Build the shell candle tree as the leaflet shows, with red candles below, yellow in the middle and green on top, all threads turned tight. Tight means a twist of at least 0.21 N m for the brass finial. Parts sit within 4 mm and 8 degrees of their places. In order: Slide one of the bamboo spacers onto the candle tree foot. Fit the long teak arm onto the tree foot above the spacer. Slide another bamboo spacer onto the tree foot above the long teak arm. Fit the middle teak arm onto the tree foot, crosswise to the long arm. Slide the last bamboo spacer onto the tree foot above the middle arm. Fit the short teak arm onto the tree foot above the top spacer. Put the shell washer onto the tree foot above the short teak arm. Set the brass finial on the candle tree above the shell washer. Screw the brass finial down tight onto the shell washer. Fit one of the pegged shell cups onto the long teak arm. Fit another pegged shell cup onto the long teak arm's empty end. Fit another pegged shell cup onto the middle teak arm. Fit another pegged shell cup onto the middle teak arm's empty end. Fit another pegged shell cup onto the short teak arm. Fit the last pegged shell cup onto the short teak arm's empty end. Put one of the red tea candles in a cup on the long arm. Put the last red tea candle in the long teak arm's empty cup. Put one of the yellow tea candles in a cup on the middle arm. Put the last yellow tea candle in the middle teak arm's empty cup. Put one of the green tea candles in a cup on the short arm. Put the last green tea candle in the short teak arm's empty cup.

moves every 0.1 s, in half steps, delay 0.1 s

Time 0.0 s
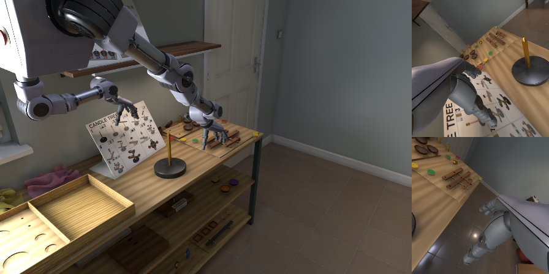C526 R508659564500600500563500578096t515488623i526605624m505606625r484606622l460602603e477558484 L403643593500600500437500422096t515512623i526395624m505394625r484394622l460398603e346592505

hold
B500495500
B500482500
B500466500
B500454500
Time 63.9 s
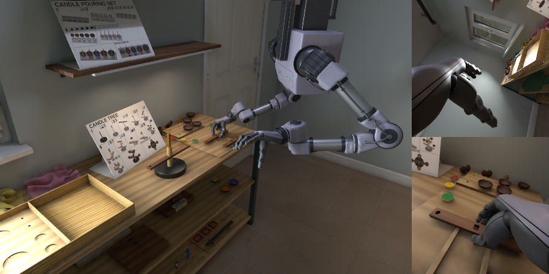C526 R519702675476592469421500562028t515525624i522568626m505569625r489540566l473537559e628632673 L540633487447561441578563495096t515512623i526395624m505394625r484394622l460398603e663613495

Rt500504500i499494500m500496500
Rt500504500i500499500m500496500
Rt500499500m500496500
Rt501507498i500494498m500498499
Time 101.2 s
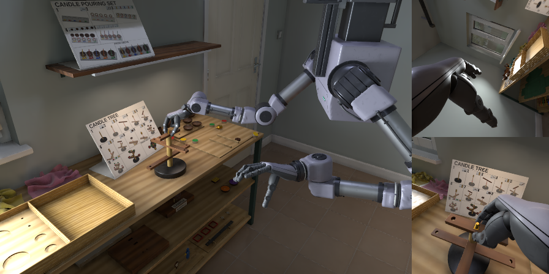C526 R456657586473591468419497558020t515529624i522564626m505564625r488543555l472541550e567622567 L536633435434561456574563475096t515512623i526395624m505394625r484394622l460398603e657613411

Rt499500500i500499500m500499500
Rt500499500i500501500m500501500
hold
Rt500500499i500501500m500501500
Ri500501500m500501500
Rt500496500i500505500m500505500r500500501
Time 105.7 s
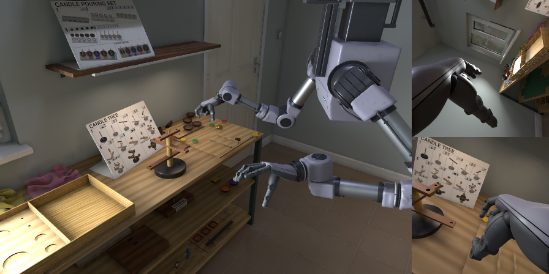C526 R501656626482597482420496560029t515515612i524576610m505544574r489540566l473538559e601638595 L536633435434561457574562475096t515512623i526395624m505394625r484394622l460398603e657613411

R576532568508502494500t500501497i500498499m500499500r500500501l500500501
R578536570508502494500t500499494i500505501m500500501l500500501
R578538568508502494500
R576542566510502491500
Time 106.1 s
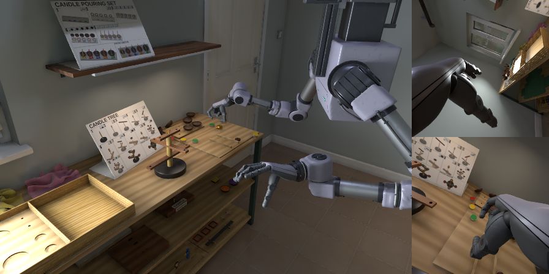C526 R518663641487598488421497561027t516517610i523575609m505543574r489540566l473538560e619635611 L536633435434561457574562475096t515512623i526395624m505394625r484394622l460398603e657613411

R574546566510502491500
R574550566508502494500
R574550564508502494500
R571554562510502493500
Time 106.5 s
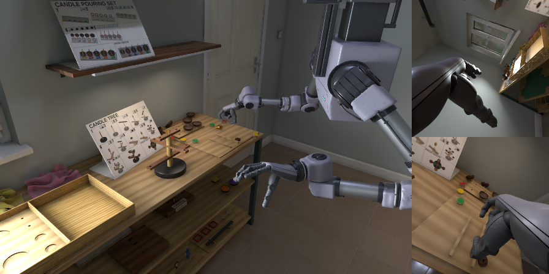C526 R534673656492600494421497562028t516517609i524577609m505544574r489540566l473538560e636627622 L536633435434561457574562475096t515512623i526395624m505394625r484394622l460398603e657613411

R569560560510502493500
R565564557508502494500
R557564551506502496500
R544558542504500498500
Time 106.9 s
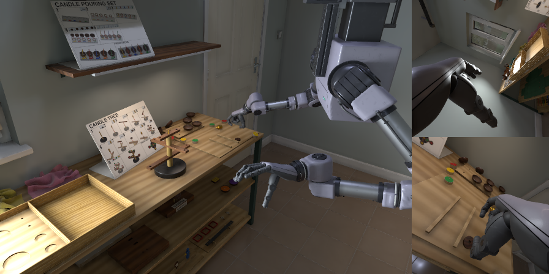C526 R549686669497600500422498563028t516516609i524577609m505544574r489540566l473538560e645621627 L536633435434561457574562475096t515512623i526395624m505394625r484394622l460398603e657613411

R529546524
R513528511
R502512502
hold
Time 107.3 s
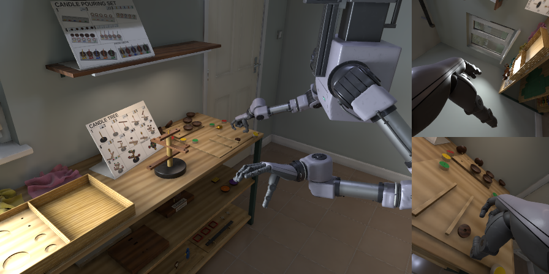C526 R554695673498600501422497563028t516516609i524577609m505544574r489540566l473538560e646622625 L536633435434561457574562475096t515512623i526395624m505394625r484394622l460398603e657613411

R500500500
hold
R498508498
R494524492502502500500
R489540489
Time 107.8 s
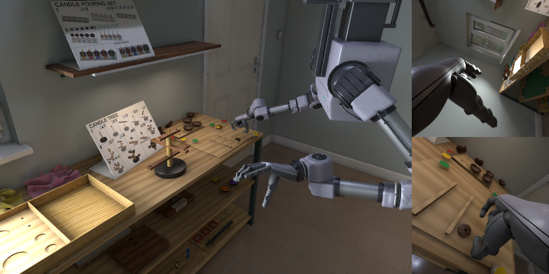C526 R554695673498600502422497563028t516516609i524577609m505544574r489540566l473538560e645623624 L536633435434561457574563475096t515512623i526395624m505394625r484394622l460398603e657613411

R487554487
R492552492500500498500
R496542498
R500528500
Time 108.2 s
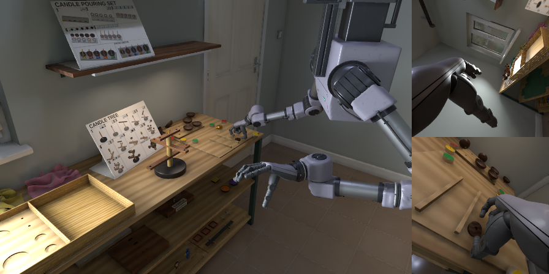C526 R552705671498600502423497563028t516517609i524577609m505544574r489540566l473538560e639630617 L536633435434561456574563475096t515512623i526395624m505394625r484394622l460398603e657613411

hold
R502504500
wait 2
Rt500505501i500497500
Rt500506500i500495500
hold
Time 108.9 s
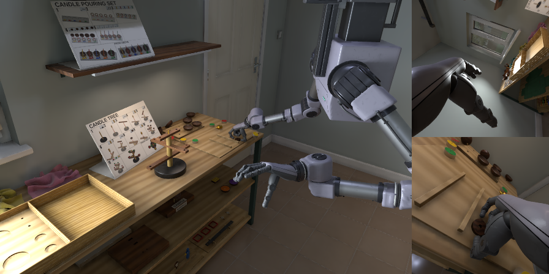C526 R552709671499600502422498563028t516517608i524576609m505544574r489540566l473538560e637631616 L536633435434561457574563475096t515512623i526395624m505394625r484394622l460398603e657613411

Ri500495500
Ri500495500
Rt500502501i500495500
Rt500502501i500495500
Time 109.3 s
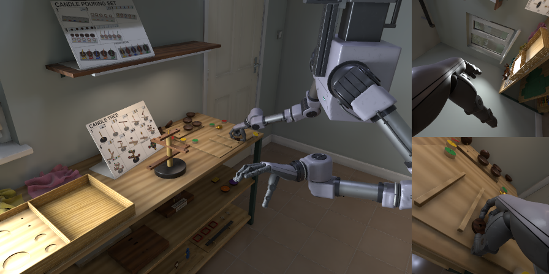C526 R552709671499600502422497563020t516522608i523570609m505544574r489540566l473538560e637632616 L536633435434561457574563475096t515512623i526395624m505394625r484394622l460398603e657613411

Rt500500501i500499500l500500499
Rt500501500i500498499m500500497r500500497l500500497
hold
R502496500t500503500i500496499m500500497r500500497
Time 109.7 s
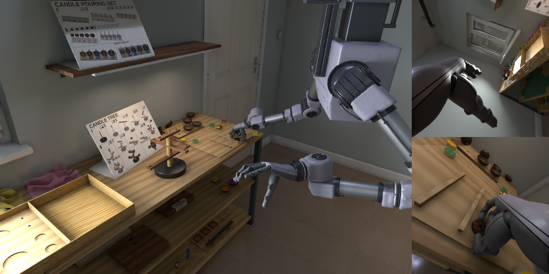C526 R552709671499600502422498563018t516522608i523568610m505544574r489540566l473538559e637632616 L536633435434561457574563475096t515512623i526395624m505394625r484394622l460398603e657613411

R502486500m500500497r500500497l500500498
R500476500t501503499m500500497r500500497l500500498
R500470500t501504499m500500497l500500498
R500474500m500500497r500501498l500501498
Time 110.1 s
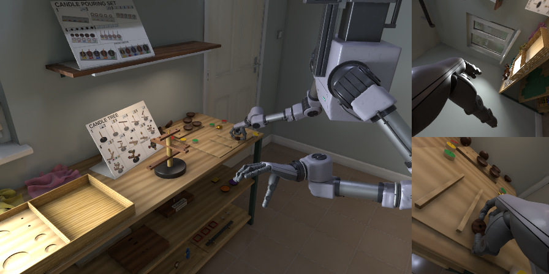C526 R552706671499600502423498563018t515523608i523567610m505544569r489540561l473538556e638630617 L536633435434561457574563475096t515512623i526395624m505394625r484394622l460398603e657613411

hold
hold
hold
R498500500
